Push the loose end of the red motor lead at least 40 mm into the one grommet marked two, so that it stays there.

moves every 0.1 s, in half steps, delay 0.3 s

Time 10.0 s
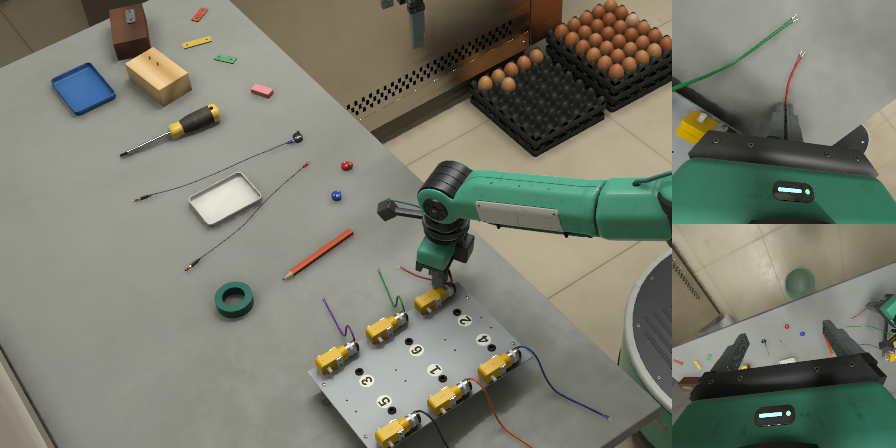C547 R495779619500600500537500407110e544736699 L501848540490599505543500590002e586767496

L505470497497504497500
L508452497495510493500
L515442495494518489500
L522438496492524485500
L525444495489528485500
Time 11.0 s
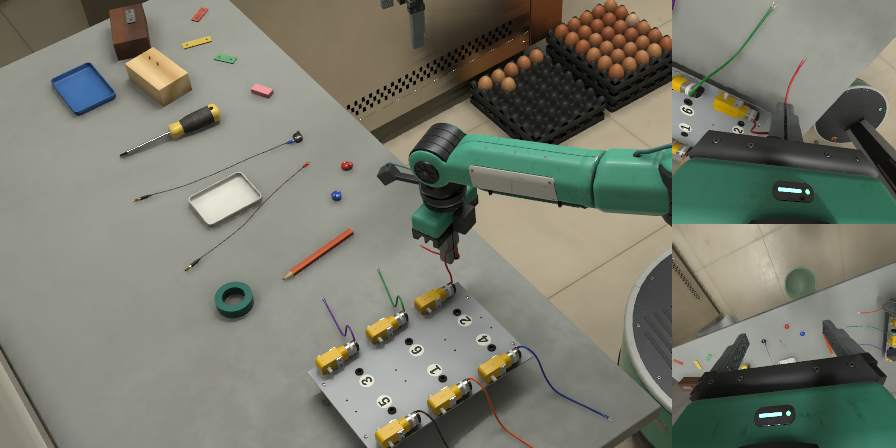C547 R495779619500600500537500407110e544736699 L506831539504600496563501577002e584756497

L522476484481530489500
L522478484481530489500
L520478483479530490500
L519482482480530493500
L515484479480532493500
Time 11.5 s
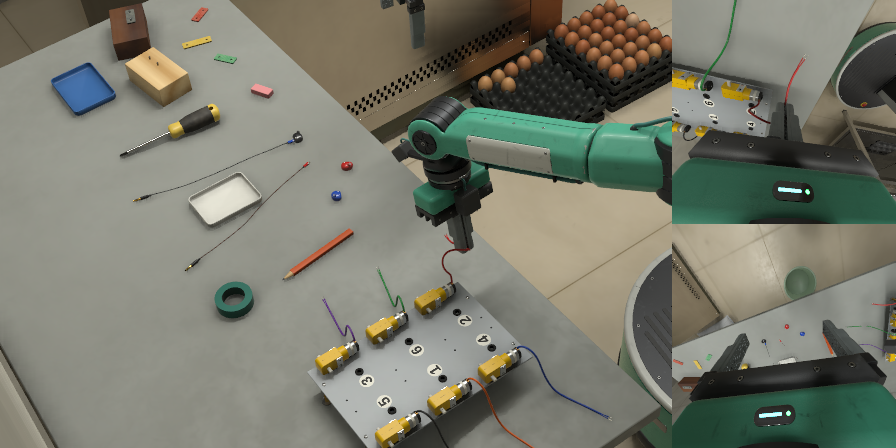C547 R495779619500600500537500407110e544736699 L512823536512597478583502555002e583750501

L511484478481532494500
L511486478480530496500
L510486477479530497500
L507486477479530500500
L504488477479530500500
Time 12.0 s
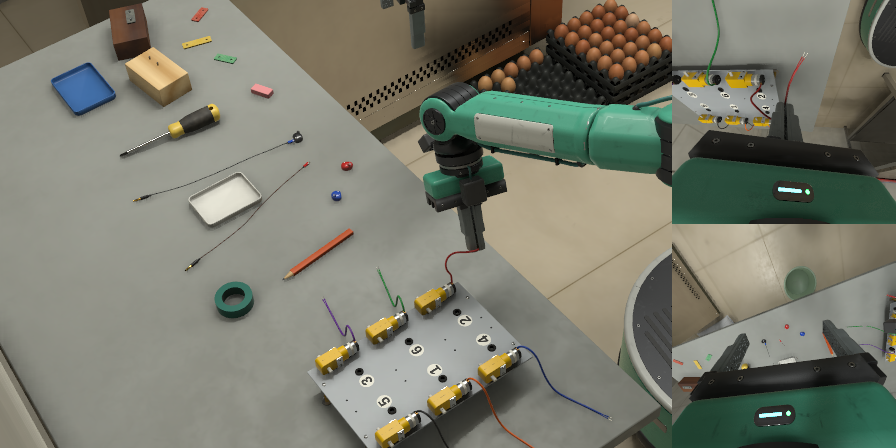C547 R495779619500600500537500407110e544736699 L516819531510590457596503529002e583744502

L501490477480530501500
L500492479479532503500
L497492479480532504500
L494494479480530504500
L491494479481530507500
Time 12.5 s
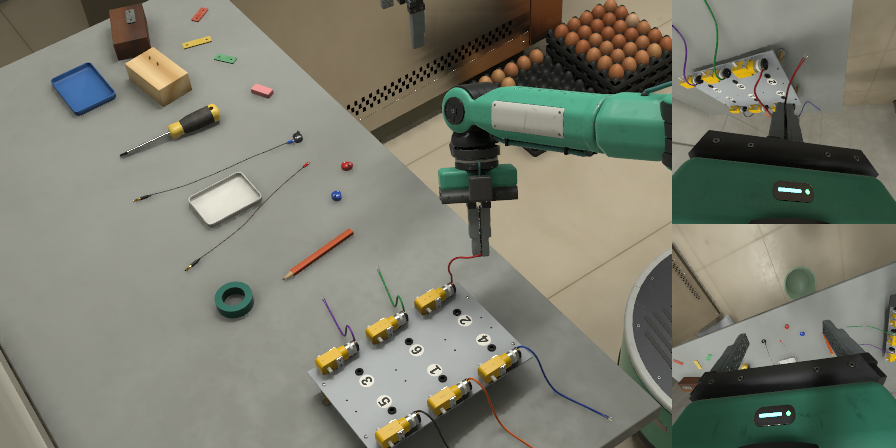C547 R495779619500600500537500407110e544736699 L517816525495579439600505500002e584738502

L492496482481532510500
L490498484481532510500
L489496485481532510500
L488496487484532510500e505498488
L486498488484532513500e507510477
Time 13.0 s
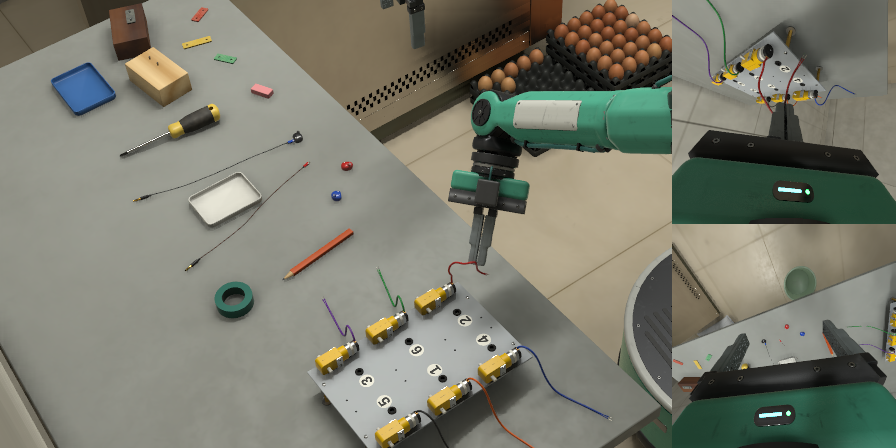C547 R495779619500600500537500407110e544736699 L514815520472566430595508470002e586733501

L485498487485530514500e507512477
L485498490485532514500
L487498491487530515500
L488498495488528514500
L488498495490524512500
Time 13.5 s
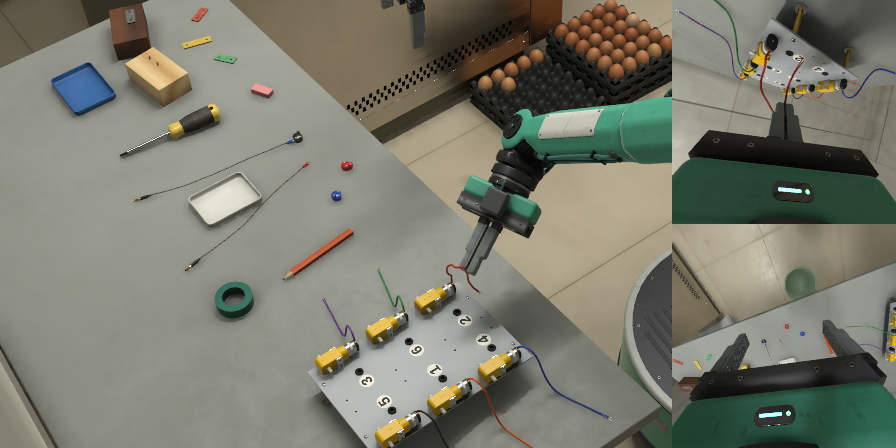C547 R495780619500600500537500407110e544736699 L510815517446550433581510442002e588732497

L492500493495516509500
L497502495498510506500
L500502497497506503500
hold
L503498500
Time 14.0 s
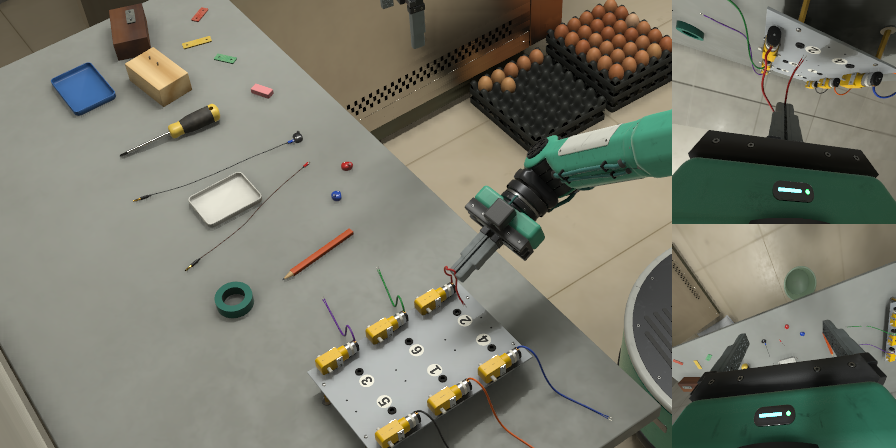C547 R495779619500600500537500407110e544736699 L506815515427537443564511424002e590731494

hold
hold
hold
hold
hold
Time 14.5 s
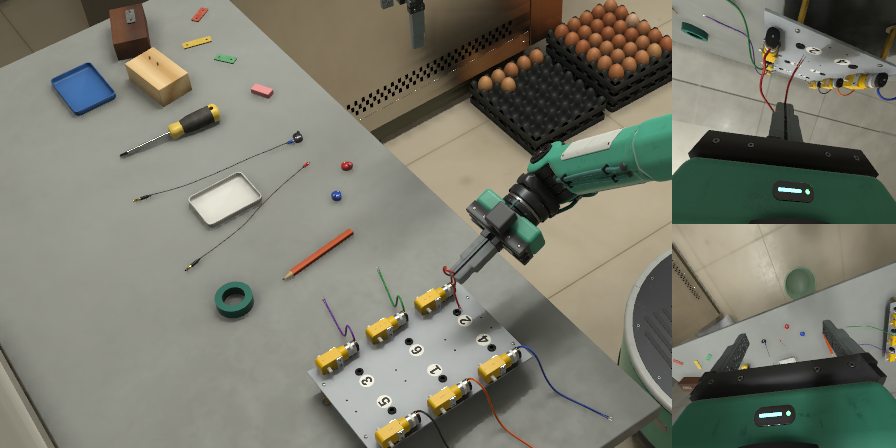C547 R495779619500600500537500407110e544736699 L506815515425535445562511422002e590732493

L504498498503500503500
L506498500505500507500
L507500498506500511500
L508500499508500515500
L510500498511500520500
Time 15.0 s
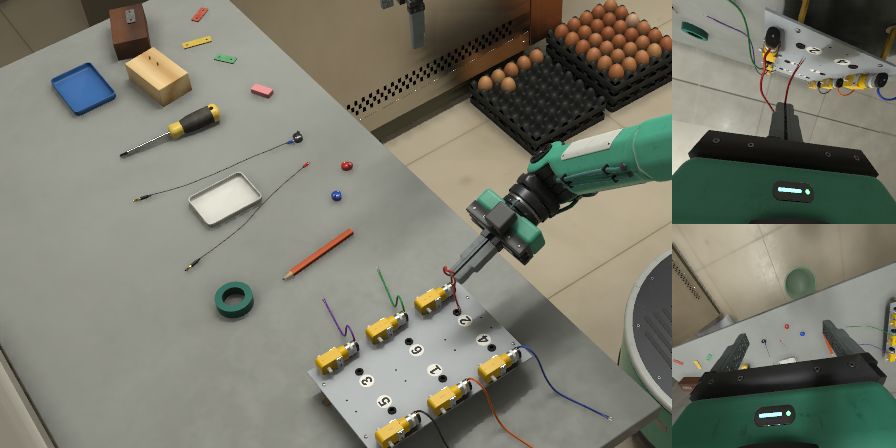C547 R495779619500600500537500407110e544736699 L506815515424535445562512423002e590732493

L513502498513500525500
L512502495513500522500
L512504495511500518500
L508502497507500514500
L507502498503500508500
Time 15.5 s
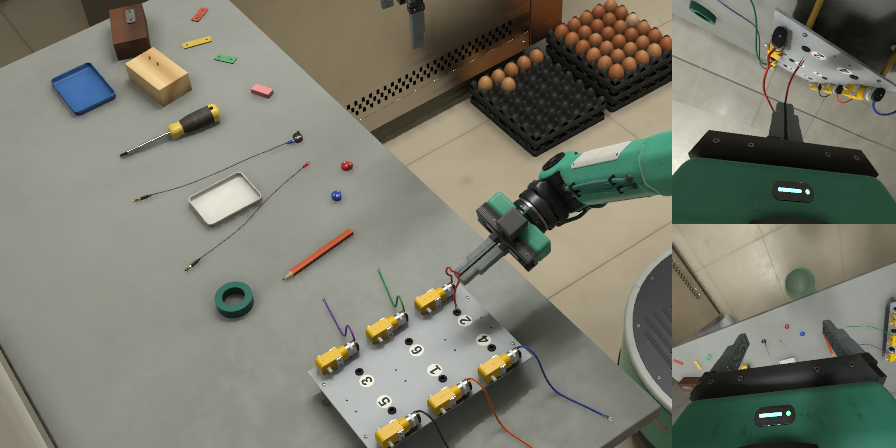C547 R495779619500600500537500407110e544736699 L508816515420528447559528424002e591736489

hold
L504498498
hold
hold
hold
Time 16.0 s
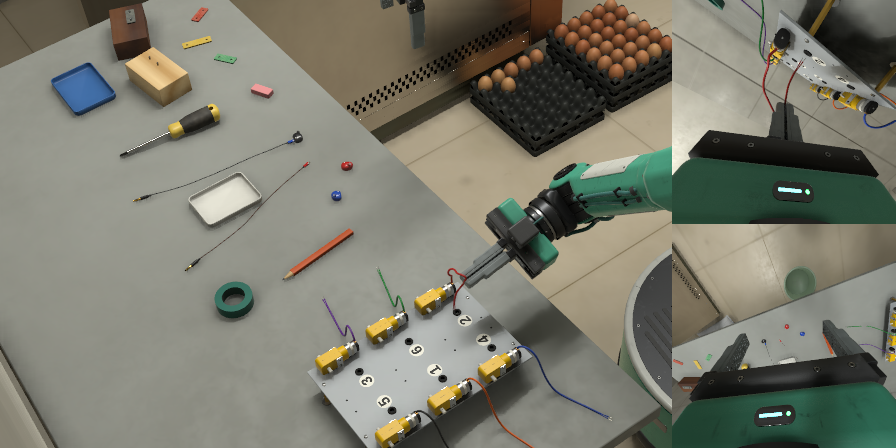C547 R495779619500600500537500407110e544736699 L509817514417522449556538426002e591739487

hold
hold
L503498500503500500500
L503498500505500497500
L504498498508500494500
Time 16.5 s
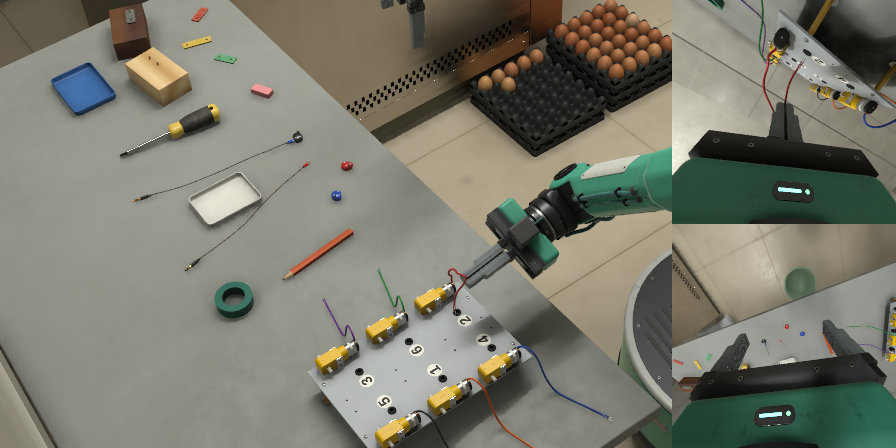C547 R495779619500600500537500407110e544736699 L509817514417522449556538426002e591739487

L504498498511500494500
L501500498509500492500
L500502497507500495500
hold
hold
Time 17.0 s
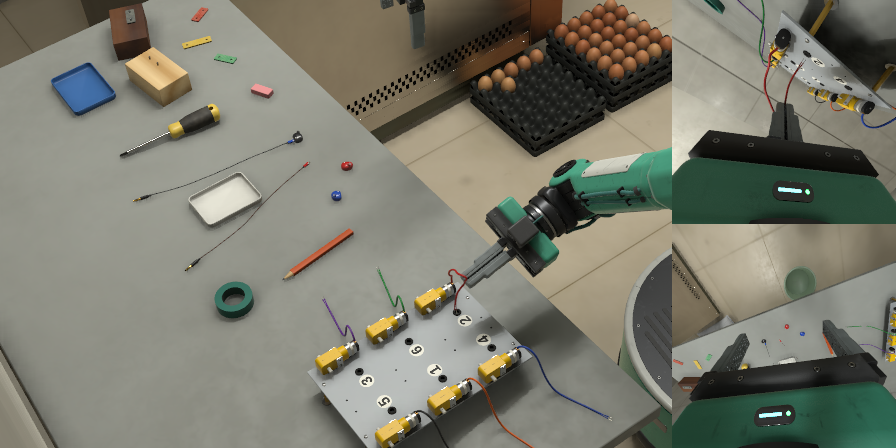C547 R495779619500600500537500407110e544736699 L510817514418528450557541429002e593738485

hold
hold
hold
L507498501
L510498504
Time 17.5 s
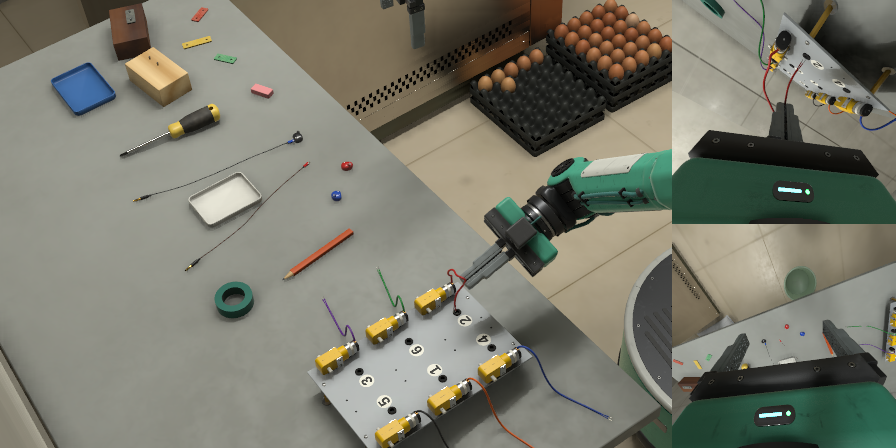C547 R495779619500600500537500407110e544736699 L509817514419531451558541430002e593738484

L507498504
L506498502
hold
hold
hold
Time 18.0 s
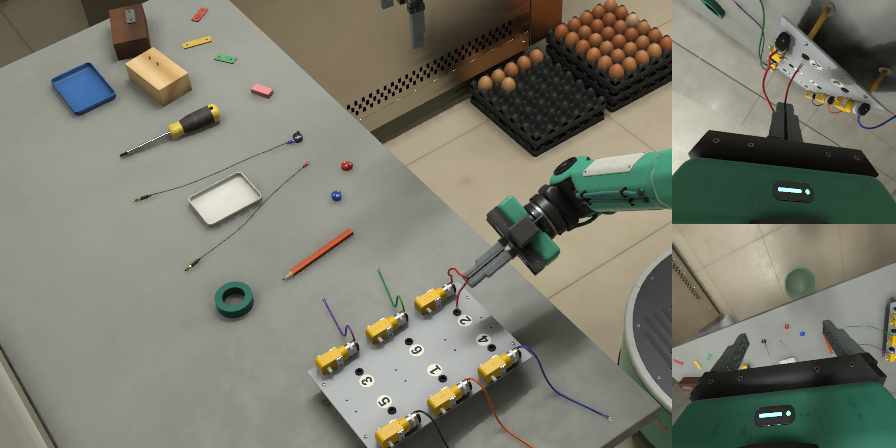C547 R495779619500600500537500407110e544736699 L510817515419531451558541430002e593738484

hold
hold
hold
L502498501
hold
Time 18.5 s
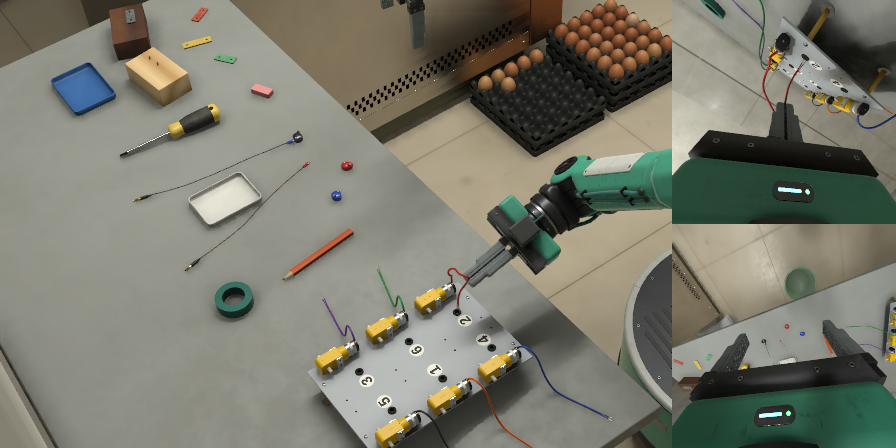C547 R495779619500600500537500407110e544736699 L510817515419531451558541430002e593738484

L500500500
hold
hold
hold
hold
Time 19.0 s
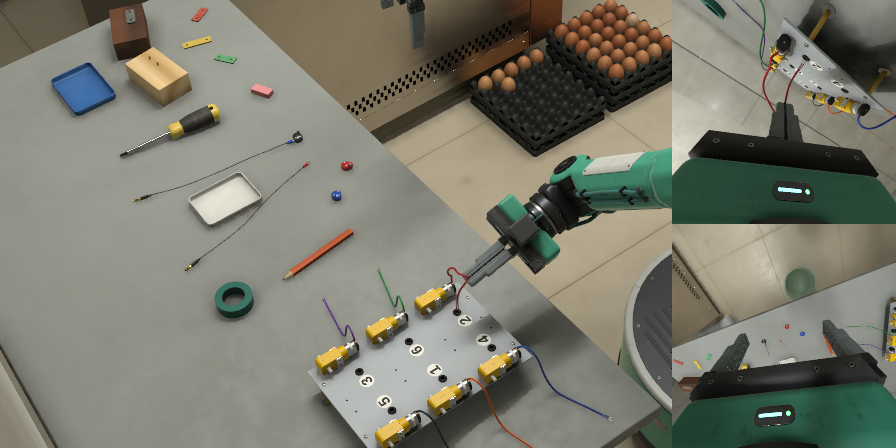C547 R495779619500600500537500407110e544736699 L510817515419531451558541430002e593738484

hold
L503498503
L503498505
hold
L504500501
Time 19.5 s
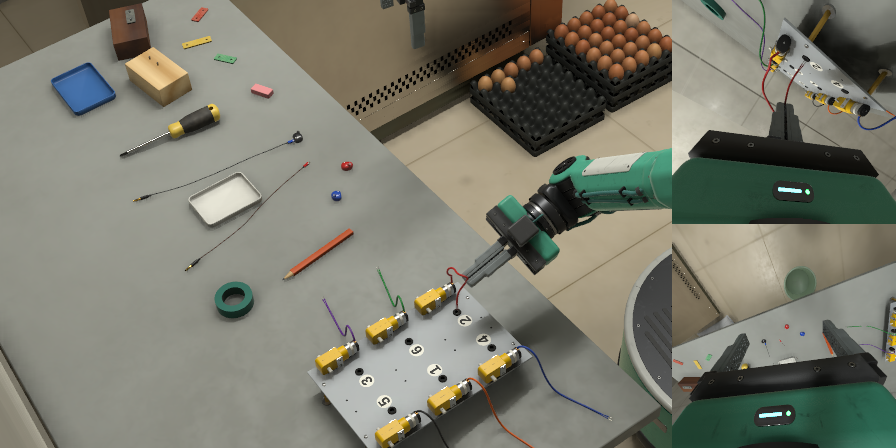C547 R495779619500600500537500407110e544736699 L510818515419531451558541430002e593738484

L503502500
L503502500
hold
hold
hold
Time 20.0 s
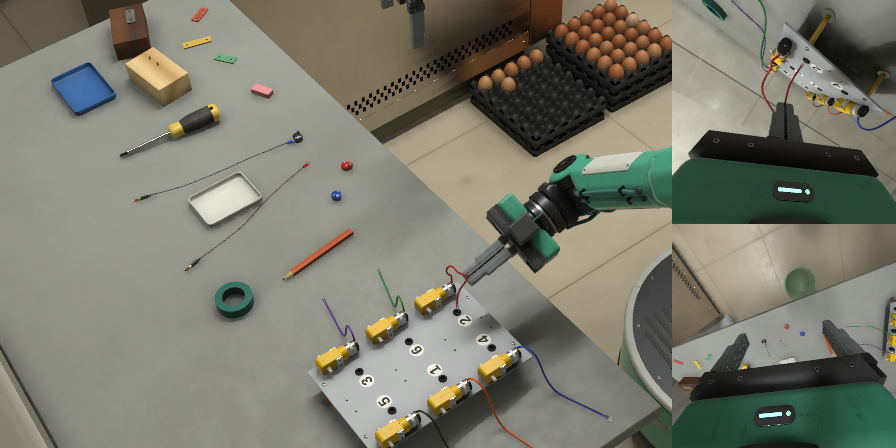C547 R495779619500600500537500407110e544736699 L510818516419531451558541430002e593738485

L503498497501500498500
L502500494504500498500
L502500491507500498500
L502500491508500499500
L502500494508500499500
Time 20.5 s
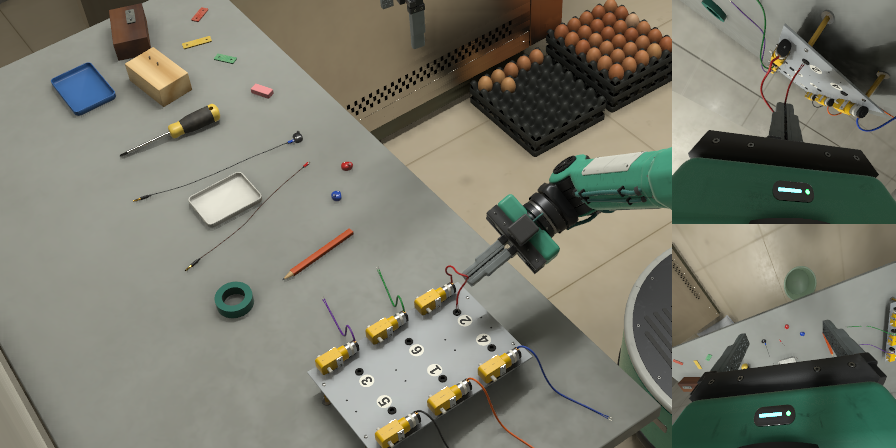C547 R495779619500600500537500407110e544736699 L510818516419532451558541430002e593739485

L503504497507500498500
L503506497
L504508498
L504512498
L503514497501500498500
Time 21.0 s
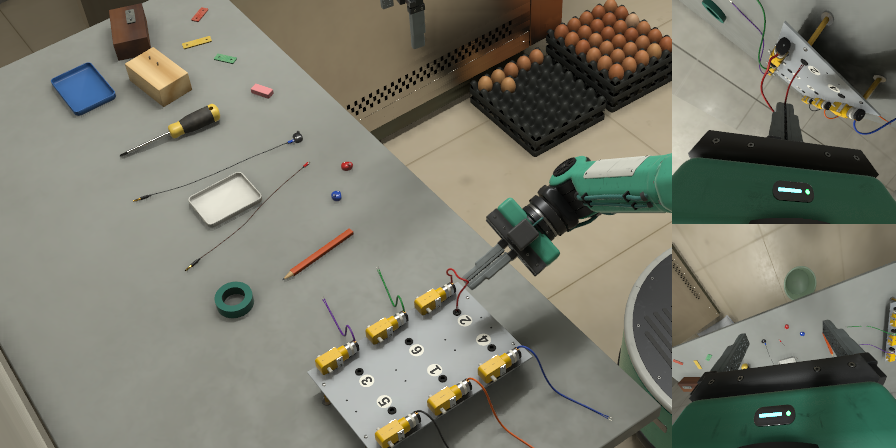C547 R495779619500600500537500407110e544736699 L510819514419536454559545433002e595739482

L501514496504500495500
L498514496507500492500
L495514496503500487500
L494512500496502483500
L495510503489502482500
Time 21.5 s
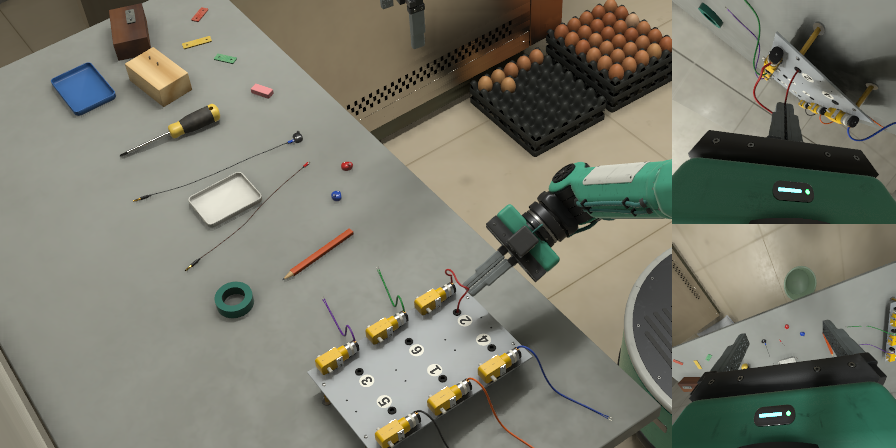C547 R495779619500600500537500407110e544736699 L510823514420538454560545433002e594741481

L496510505487502484500
L496512505491502487500e485496527
L497514500495500490500
L500516500
L500520500501500498500
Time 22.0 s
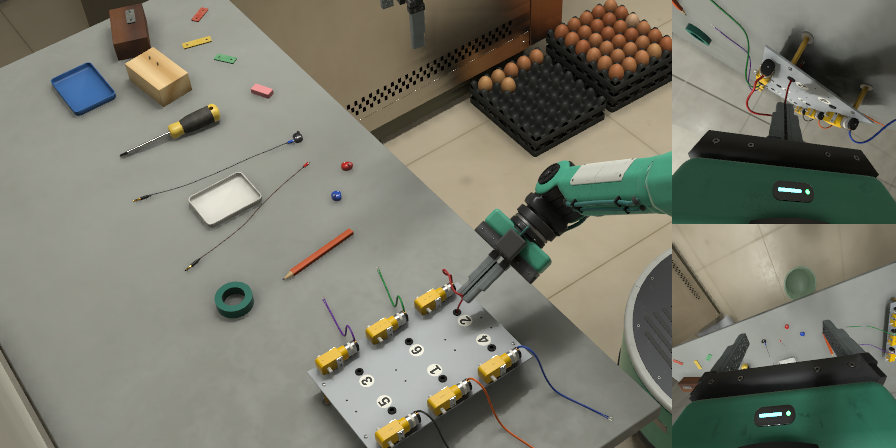C547 R495779619500600500537500407110e544736699 L508826514425547453564533431002e593740485

L498518499
L497516500
L502510501
hold
hold
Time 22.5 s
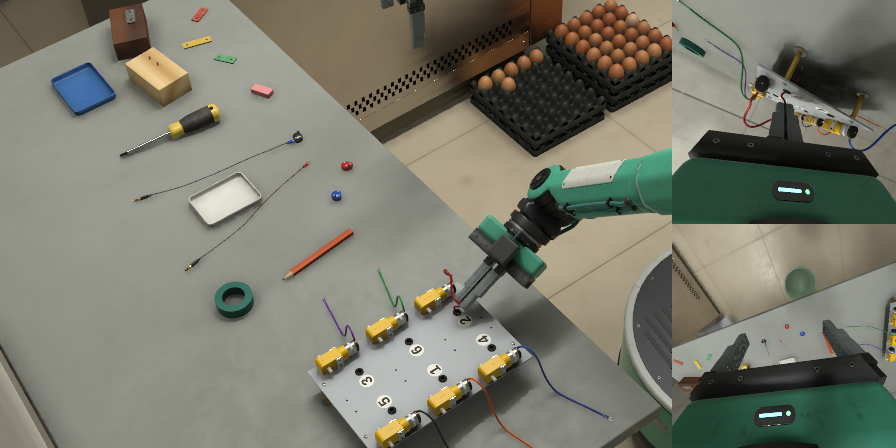C547 R495779619499600500537500407110e544736699 L507831515428550452566529431002e591742487

hold
L501498498500500500511
hold
hold
hold
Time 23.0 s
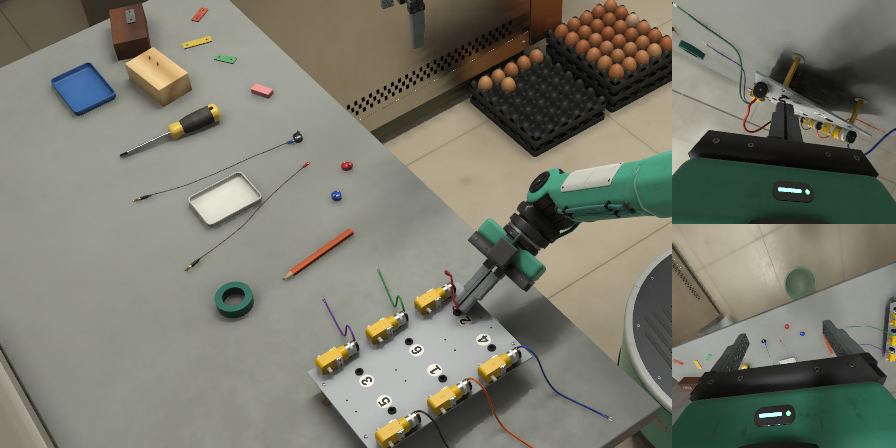C547 R495779619500600500537500407110e544736699 L507833515428550452566529430006e590743488

L507496504
L513494509
L518492516
L523492520
L529488525
L536484529
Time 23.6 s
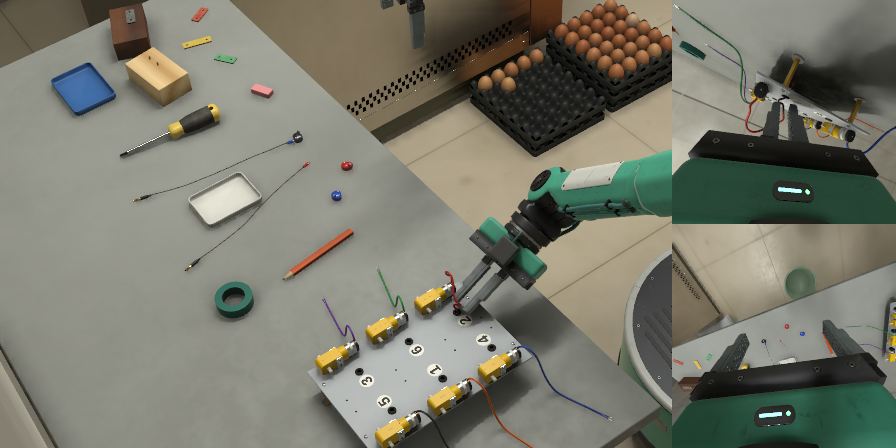C547 R495779619500600500537500407110e544736699 L508832516428550452566529430013e590742488

L542474537500500500511
L551462544
L553452546500498500517
L547448541
L536454529499500502505
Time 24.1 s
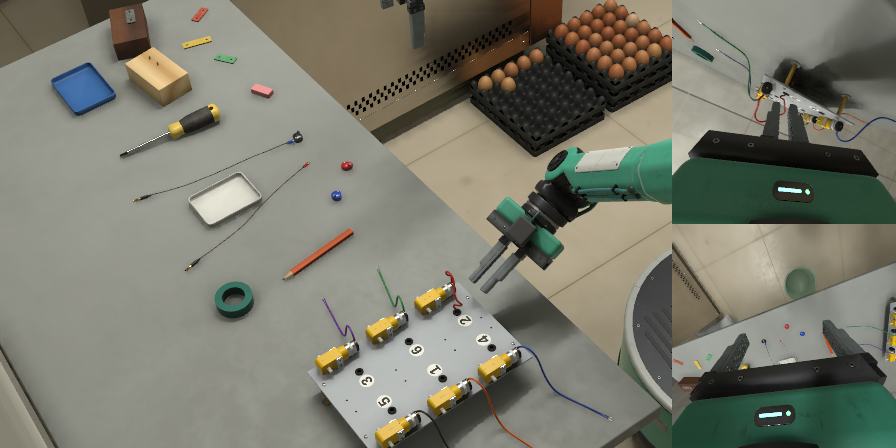C547 R495779619500600500537500407110e544736699 L516829523428550453566529430019e590740489

L526468519
L515480510500500500500
hold
hold
hold
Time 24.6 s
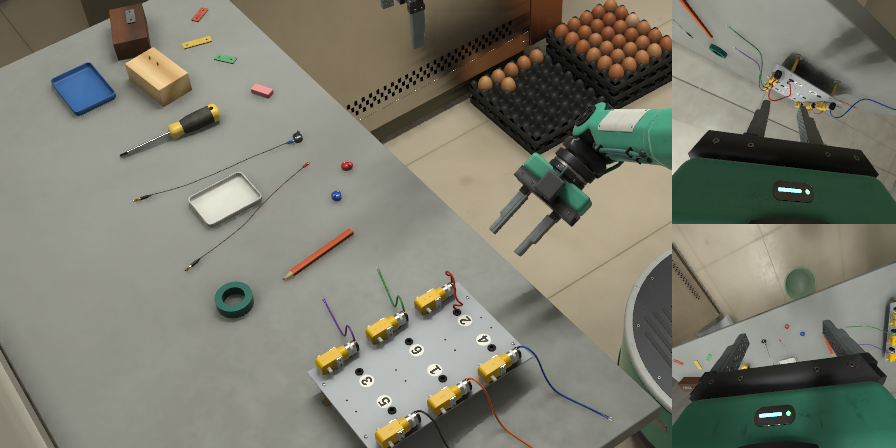C547 R495779619500600500537500407110e544736699 L526817533427549452566529430041e591732492

hold
L503498500
hold
hold
L501500498
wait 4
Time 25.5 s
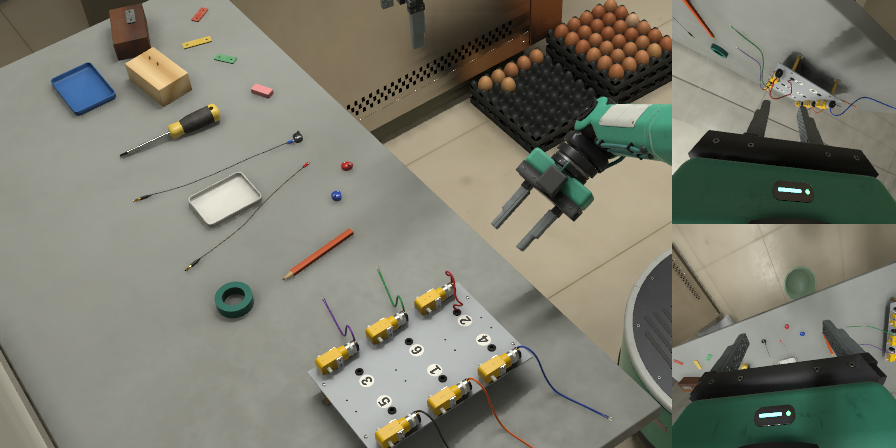C547 R495779619500600500537500407110e544736699 L527817534428550452566529430041e591731492

hold
hold
hold
hold
hold
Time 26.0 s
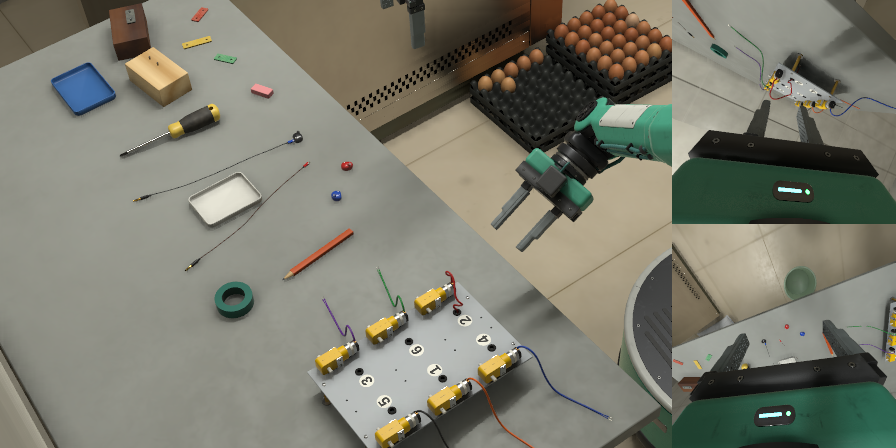C547 R495779619500600500537500407110e544736699 L527817534428550452566529430041e591731492

hold
hold
hold
hold
hold
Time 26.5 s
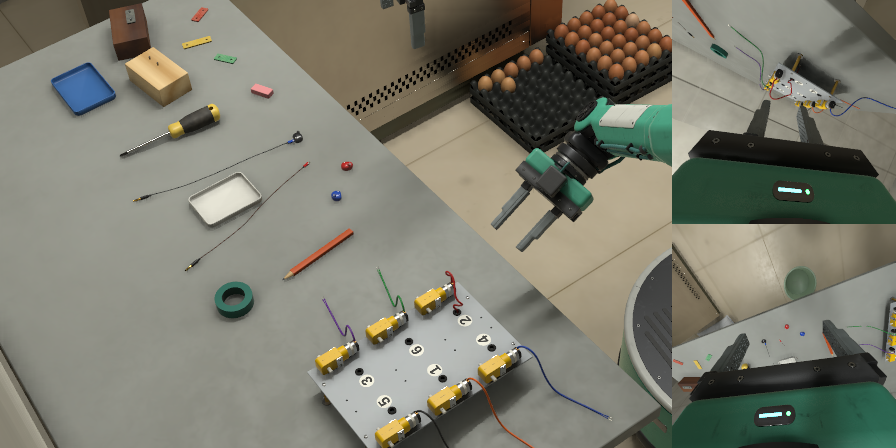C547 R495779619500600500537500407110e544736699 L527817534428550452566529430041e591731492

done
